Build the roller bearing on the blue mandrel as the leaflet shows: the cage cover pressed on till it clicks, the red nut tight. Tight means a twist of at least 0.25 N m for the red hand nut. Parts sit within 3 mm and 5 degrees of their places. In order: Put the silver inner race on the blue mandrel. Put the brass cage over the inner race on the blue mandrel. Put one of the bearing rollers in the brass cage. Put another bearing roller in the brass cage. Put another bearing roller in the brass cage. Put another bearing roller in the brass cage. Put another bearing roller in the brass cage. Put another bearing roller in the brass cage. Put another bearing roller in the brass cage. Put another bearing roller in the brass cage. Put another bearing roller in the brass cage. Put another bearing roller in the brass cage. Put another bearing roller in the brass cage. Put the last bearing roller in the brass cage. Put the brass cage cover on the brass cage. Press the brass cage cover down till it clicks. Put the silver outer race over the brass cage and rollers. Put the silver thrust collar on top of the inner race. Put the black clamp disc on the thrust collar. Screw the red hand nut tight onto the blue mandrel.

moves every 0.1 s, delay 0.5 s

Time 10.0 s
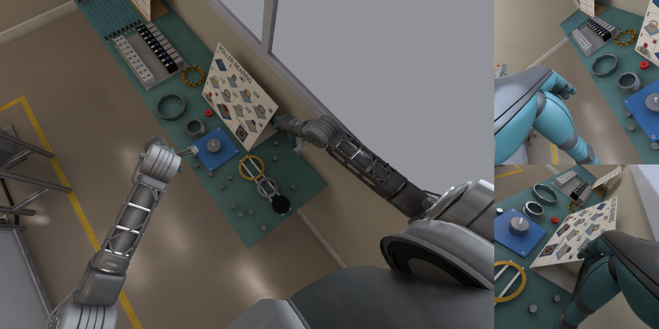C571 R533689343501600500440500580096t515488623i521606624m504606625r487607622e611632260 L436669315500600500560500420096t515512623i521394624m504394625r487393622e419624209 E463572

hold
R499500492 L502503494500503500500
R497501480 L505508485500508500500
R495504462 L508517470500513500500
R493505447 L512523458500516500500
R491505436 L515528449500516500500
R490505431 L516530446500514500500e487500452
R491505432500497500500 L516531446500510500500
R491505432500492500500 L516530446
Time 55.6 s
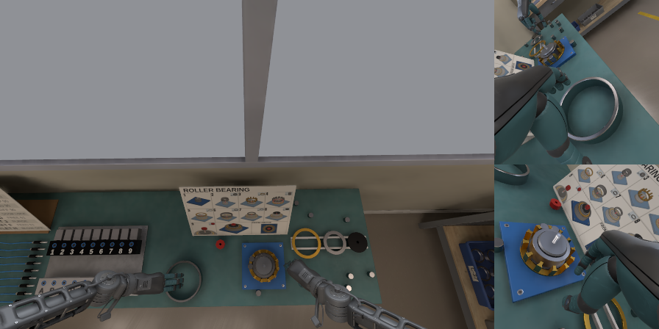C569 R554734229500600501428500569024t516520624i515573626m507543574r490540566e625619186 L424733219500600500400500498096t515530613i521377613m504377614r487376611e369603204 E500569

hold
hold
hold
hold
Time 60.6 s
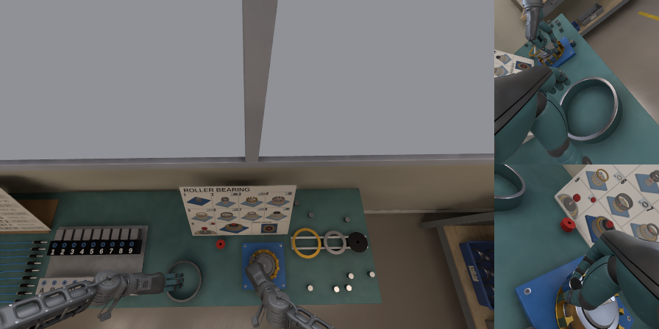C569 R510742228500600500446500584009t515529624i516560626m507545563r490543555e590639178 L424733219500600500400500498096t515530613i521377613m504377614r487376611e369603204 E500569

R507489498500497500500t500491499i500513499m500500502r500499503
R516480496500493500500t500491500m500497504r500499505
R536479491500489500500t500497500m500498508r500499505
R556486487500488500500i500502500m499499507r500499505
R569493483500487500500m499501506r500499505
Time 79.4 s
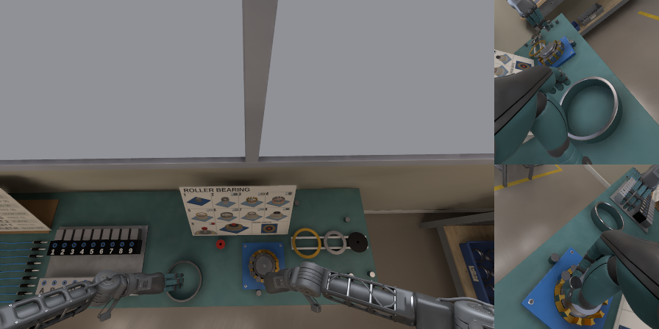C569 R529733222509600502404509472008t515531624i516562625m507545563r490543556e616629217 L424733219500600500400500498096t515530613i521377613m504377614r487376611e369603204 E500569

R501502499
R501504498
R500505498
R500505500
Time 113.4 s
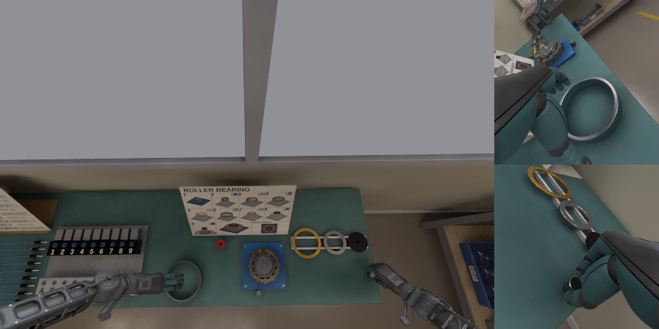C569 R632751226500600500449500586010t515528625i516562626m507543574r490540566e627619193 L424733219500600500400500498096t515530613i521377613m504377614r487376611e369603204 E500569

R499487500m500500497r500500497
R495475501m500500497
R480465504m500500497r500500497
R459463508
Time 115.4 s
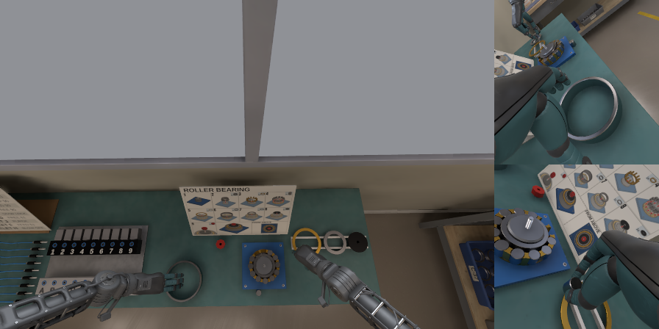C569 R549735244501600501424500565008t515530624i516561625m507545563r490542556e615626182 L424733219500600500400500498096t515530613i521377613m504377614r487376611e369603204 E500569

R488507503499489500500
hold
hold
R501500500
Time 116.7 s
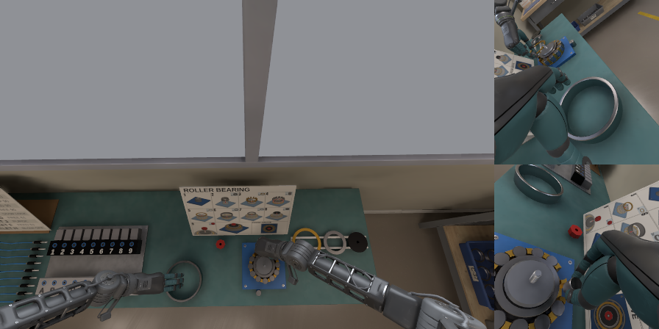C569 R521739249500600500404500528008t515530624i516561625m507545563r490542556e606636210 L424733219500600500400500498096t515530613i521377613m504377614r487376611e369603204 E500569

R500503500
hold
hold
hold
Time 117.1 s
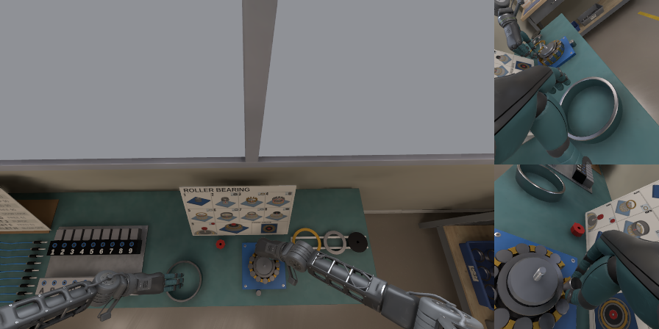C569 R521741248500600500404500528008t515530624i516561626m507545563r490542556e605637210 L424733219500600500400500498096t515530613i521377613m504377614r487376611e369603204 E500569

R500501499t501509498i501491497
R500502499t501500500i500499500
Rt500498500i500502500
R500499500500499500500t500496500i500504500
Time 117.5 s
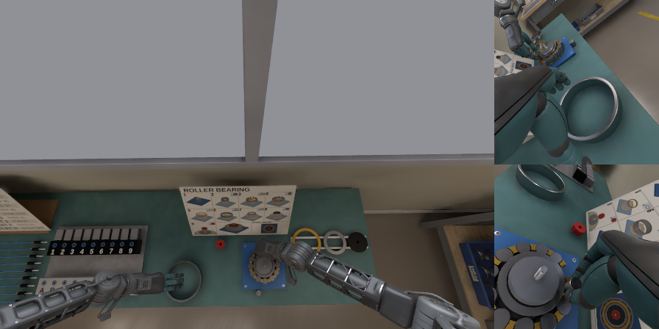C569 R521742248500600500404500528008t515530624i516561626m507545563r490542556e605637210 L424733219500600500400500498096t515530613i521377613m504377614r487376611e369603204 E500569

R500489499500495500500t500490500i500511500m500500502r500499502
R500479496500491500500t500492500m500499505r500499505
R498473481500486500500t500496500i500507500m499500506r500498507
R496475463500484500500m499500506r500498506
R493483448500484500500m500500506r500499505
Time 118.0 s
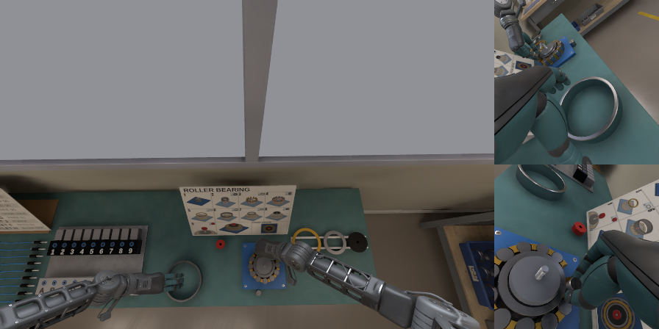C569 R521743248500600500404500528012t515528624i516563626m507545563r490542556e605637211 L424733219500600500400500498096t515530613i521377613m504377614r487376611e369603204 E500569

R492493442500487500500
R492504440500492500500i500499500m500500502
R493514443m500500501
R494527455r500500501
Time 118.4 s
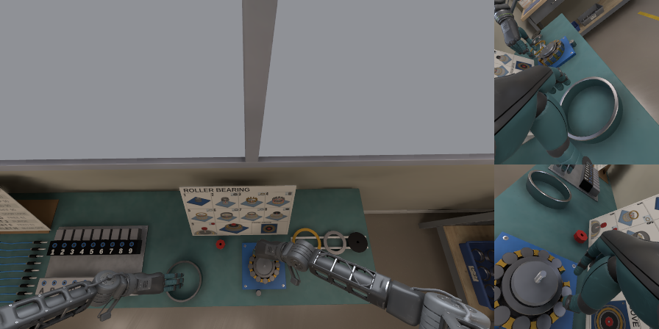C569 R520735243500600500401500514024t515520624i515573626m506544568r490541562e611633212 L424733219500600500400500498096t515530613i521377613m504377614r487376611e369603204 E500569

R495536469
R498533485
R499524494
R500512500
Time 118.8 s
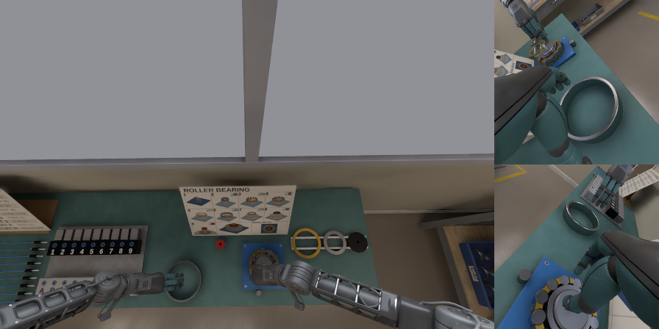C569 R517733221500600500400500498023t515521624i515573626m506544573r490540565e611633202 L424733219500600500400500498096t515530613i521377613m504377614r487376611e369603204 E500569

R500505501
hold
hold
hold
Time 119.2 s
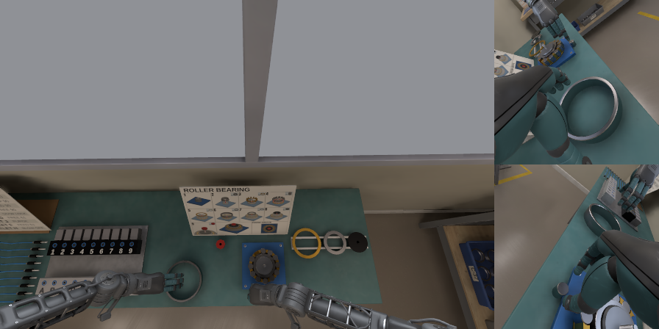C569 R516745209500600500400500498023t515521624i516573626m507544574r490540566e604637200 L424733219500600500400500498096t515530613i521377613m504377614r487376611e369603204 E500569

R500504499t500505500i500494500
R500509499
R499511499t500505500i500494500
R499509500t500504500i500494500
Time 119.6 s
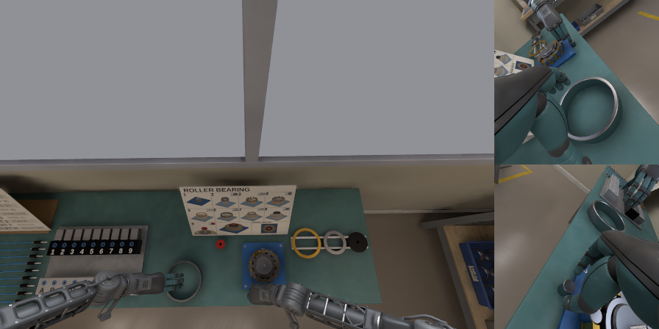C569 R516747209500600500400500499023t515521624i516573626m507544574r490540566e604638200 L424733219500600500400500498096t515530613i521377613m504377614r487376611e369603204 E500569

R500506500t500504500i500494500
Rt500504500i500493500
Rt500505500
Rt500503499i501494498
Rt501510497i502488496m500500498r500501498
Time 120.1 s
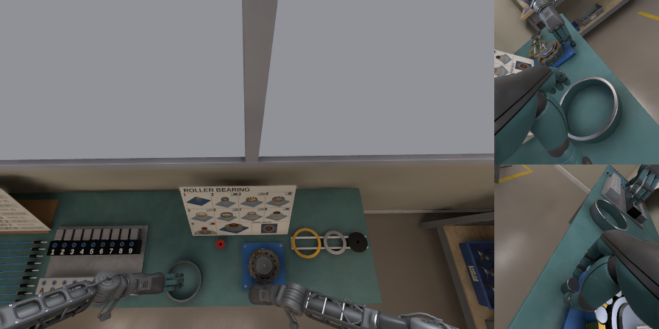C569 R515751209500600500400500499015t515526624i516567626m507544574r490540566e601639202 L424733219500600500400500498096t515530613i521377613m504377614r487376611e369603204 E500569

R500498500t501516494i503483493m500500497r500500497
R500486500500498500500t502518495i503483494m500500497r500500497
R499472501500496500500t502518495i503483494m500500497r500500497
R500454507500495500500m500500497r500500497
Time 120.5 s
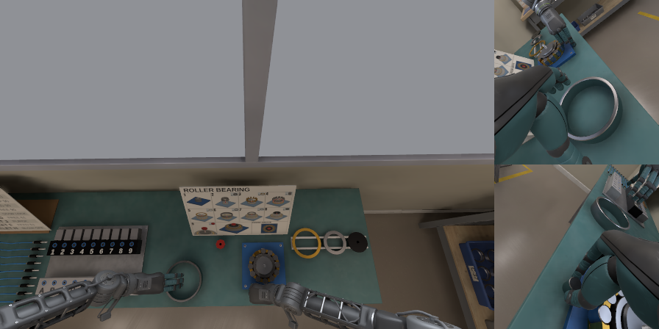C569 R515752209500600500400500498010t515528625i515562626m507544574r490540566e601639202 L424733219500600500400500498096t515530613i521377613m504377614r487376611e369603204 E500569

R499442515500495500500t501518495m500500497r500500497
R499442532500494500500m500500497r500500497
R497454546500494500500e515490532
R496475561500494500500t502517495m500500497r500501497e502496543
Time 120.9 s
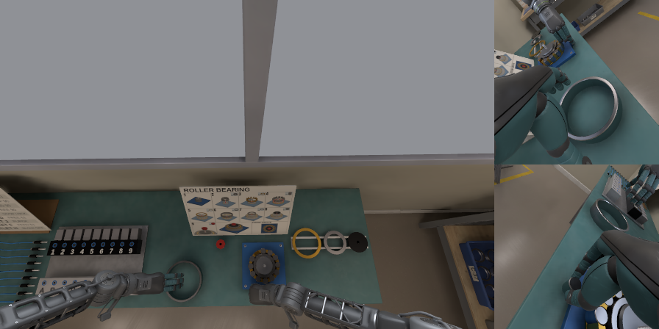C569 R516747209500600500400500496008t515529624i517560626m507544570r490540563e604638201 L424733219500600500400500498096t515530613i521377613m504377614r487376611e369603204 E500569

R496496565499494500500e490501547
R497520562499494500500m500500497
R497536550500494500500m500501498r500501499
R499538529500495500500
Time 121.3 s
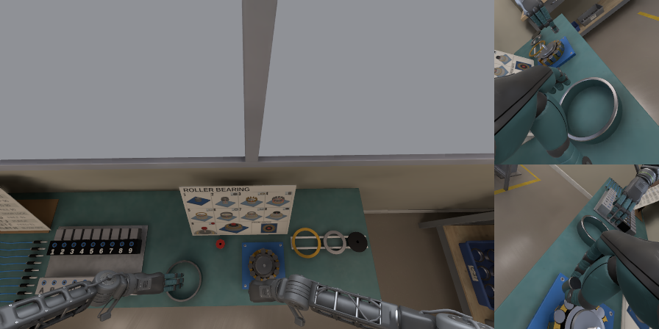C569 R515725220500600501401500488008t515530624i517561626m507544567r490540559e614632208 L424733219500600500400500498096t515530613i521377613m504377614r487376611e369603204 E500569

R500530513500496500500
R501517502
hold
hold
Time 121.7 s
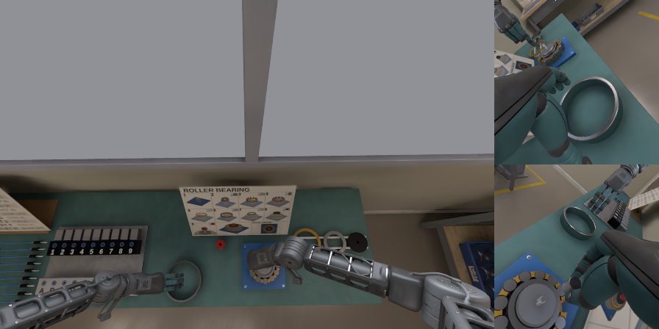C569 R514730243500600500402500480008t515530624i517561626m507544564r490542557e607633225 L424733219500600500400500498096t515530613i521377613m504377614r487376611e369603204 E500569

hold
R499501500
R499503500
R499505500
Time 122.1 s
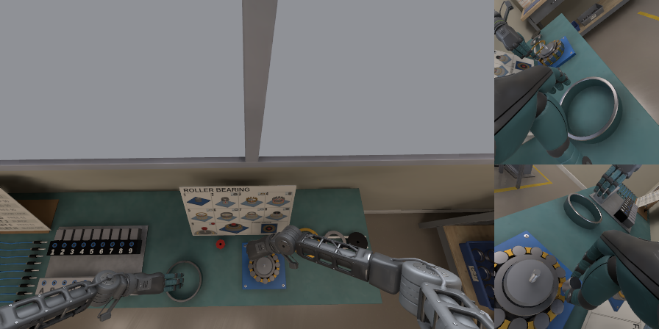C569 R513738247500600500403500476009t515530624i517561626m507545563r490542556e601636229 L424733219500600500400500498096t515530613i521377613m504377614r487376611e369603204 E500569

R501506499
R500506498
R500505497
R500505498t503518495r500501499
R501504499
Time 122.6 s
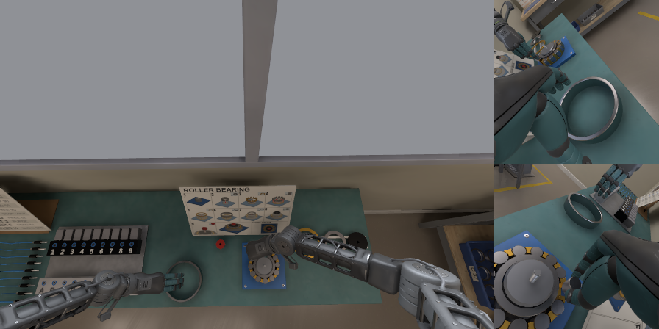C569 R513739247500600500403500476009t515530624i517561626m507545563r490542556e600636228 L424733219500600500400500498096t515530613i521377613m504377614r487376611e369603204 E500569

hold
hold
hold
R501501499t501509498i500491497
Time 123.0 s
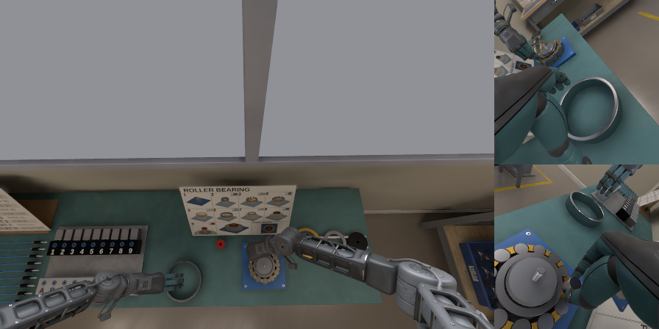C569 R513742246500600500403500476009t515530624i517561626m507545563r490542556e599637228 L424733219500600500400500498096t515530613i521377613m504377614r487376611e369603204 E500569

R501502500t500499500i500499500
Rt500498500i500502500
R501500500500501500500t500496500i501504500
R506494500500507500500t500494500i500508500m500500502r500499503
R513489502500515500500t500496500m500499506r500498506
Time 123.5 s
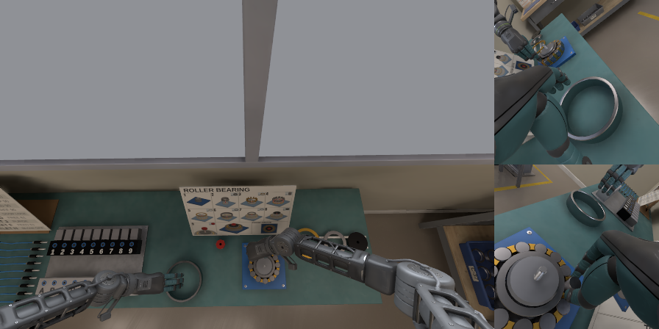C569 R513742246500600500403500476009t516530624i517561626m507545563r490543555e599637228 L424733219500600500400500498096t515530613i521377613m504377614r487376611e369603204 E500569

R527490504500523500500t500499500i499504500m500500506r500497507
R539494506500527500500m500500506r500498506
R549497507500528500500m499499505r500499504
R553498509501528500500i499499500m499500502r500500503
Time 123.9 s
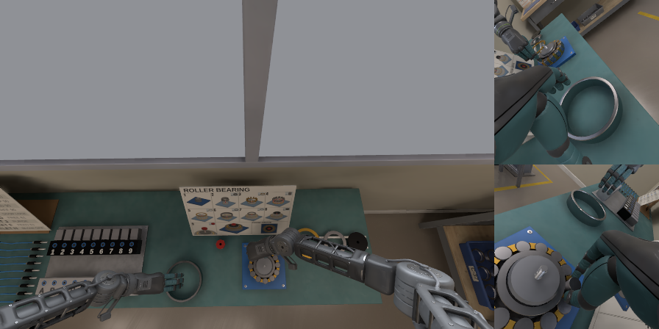C569 R514743246500600500403500477014t516526625i517564626m507545563r490543556e600637227 L424733219500600500400500498096t515530613i521377613m504377614r487376611e369603204 E500569

R555500510501529500500m500500502
R555502509500529500500m500500502
R554505509500529500500m500500502
R552507509501528500500m500500501
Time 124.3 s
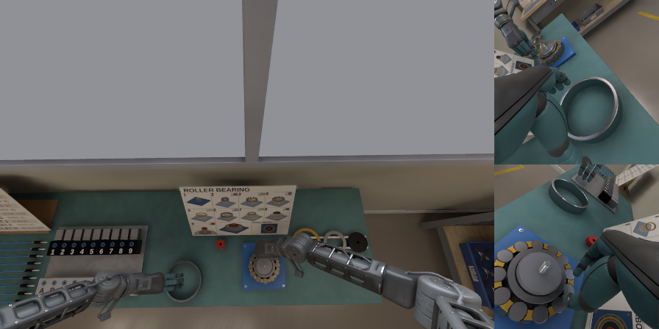C569 R526739248500600499400500509019t516524625i516570626m507545570r490540563e612632216 L424733219500600500400500498096t515530613i521377613m504377614r487376611e369603204 E500569

R548511508501528500500m500500501
R542515507500528500500
R527518505500525500500
R513518501500521500500
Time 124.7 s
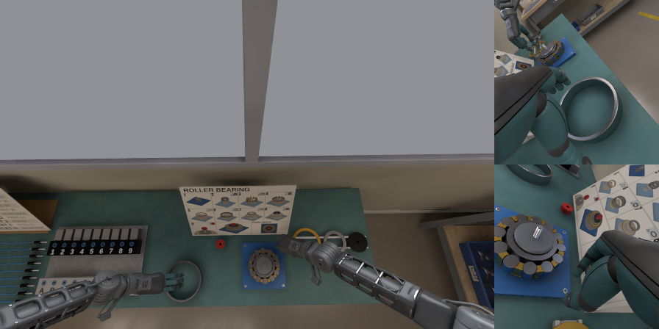C569 R547739252500600499412500547018t516524625i515569626m506544573r490540566e620627202 L424733219500600500400500498096t515530613i521377613m504377614r487376611e369603204 E500569

R503512500501513499500
hold
R500501500500501499500
hold
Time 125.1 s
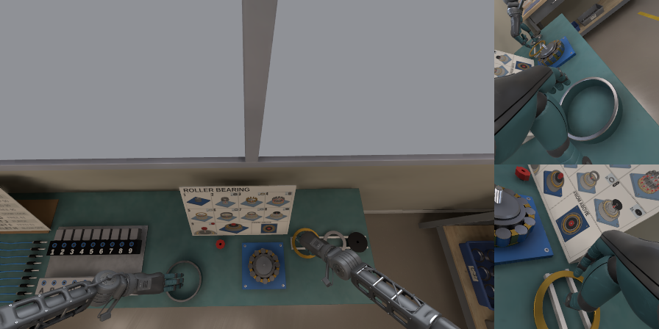C569 R566744255499600499436500577018t516524625i515569626m506544574r490540566e615629188 L424733219500600500400500498096t515530613i521377613m504377614r487376611e369603204 E500569

hold
R499500500t499499500i500503500m500500501
Rt499485502i500519499m499502509r500500506
Rt498464498i501537494m498526534r498509529
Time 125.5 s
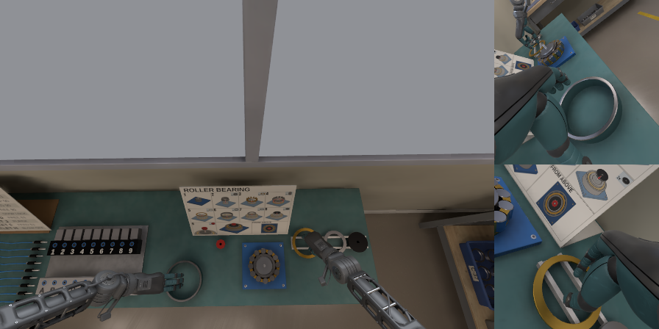C569 R568747255500600500449500586018t516524625i515569626m506544574r490540566e608632182 L424733219500600500400500498096t515530613i521377613m504377614r487376611e369603204 E500569

Rt499451488i503549485m497565538r497547548
Rt499458483i505540483m499579521r494581534
Rt499473484i503523488m500558502r499574511
Rt501488490i503510493m501525494r502546491
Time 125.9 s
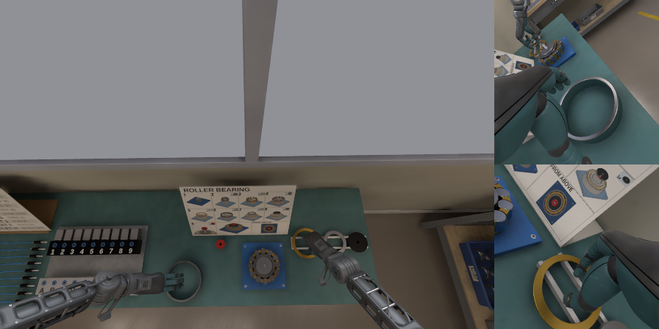C569 R568748255500600500449500586019t515523625i515571626m506544575r490540566e608632182 L424733219500600500400500498096t515530613i521377613m504377614r487376611e369603204 E500569

Rt502495495i502504497m500510496r502519491
Rm500506497
R501504500t500504504i501495504m500497504r501497503
R501511500i500495504m500495504r500495504
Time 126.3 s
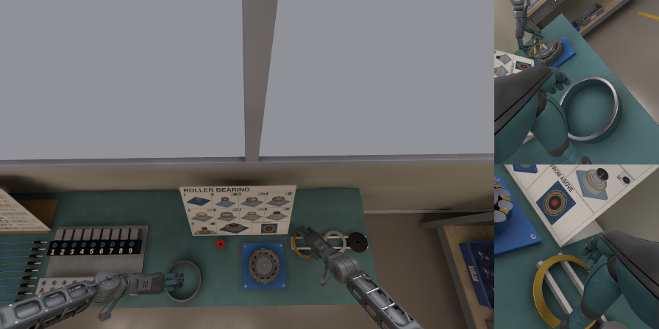C569 R568748255500600500449500586096t514472614i519623611m504613615r485600616e608632182 L424733219500600500400500498096t515530613i521377613m504377614r487376611e369603204 E500569

R501516500i500495504m500494504r500495504
R500516501t500504503i500496503m500495504r500496504
R500512500i500497503m500496504r500496504
Rt500503502i500497503m500496504r500495504
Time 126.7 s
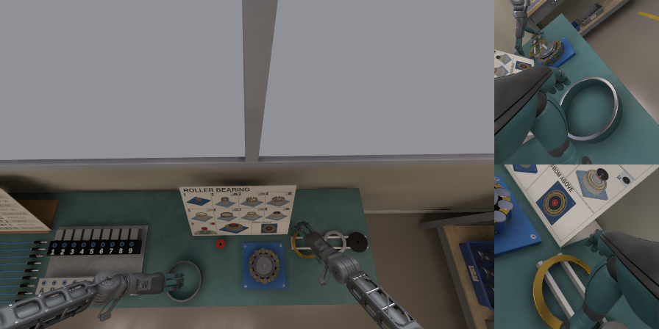C569 R568748255500600500449500586096t515464607i521630607m504630609r487630605e608632183 L424733219500600500400500498096t515530613i521377613m504377614r487376611e369603204 E500569

Rt500503502i500496503m500495504r500494504
Rt500503502i500495504m500494504r500494504
Rt500503502i500495504m500499501r500495503
Rt500503502i500495503m500500499r500495503
